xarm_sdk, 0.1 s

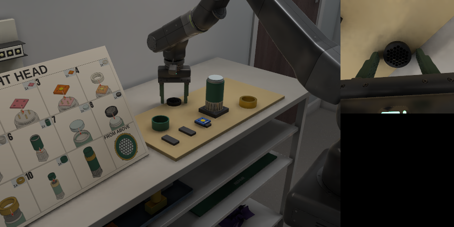R 706 -151 27, 0 0 -100, 75 66 0, 71. Base. Camera -36 760 560, 57 -69 -45, -77 -64 0
arm.set_servo_cartesian([705.6, -150.8, 27.1, 180.0, 0.0, 131.2])
arm.set_gripper_position(551)
base.move(0.0, 0.0, 0.0)

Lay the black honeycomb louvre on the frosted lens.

arm.set_servo_cartesian([705.3, -150.9, 27.1, 179.9, 0.0, 131.2])
arm.set_gripper_position(358)
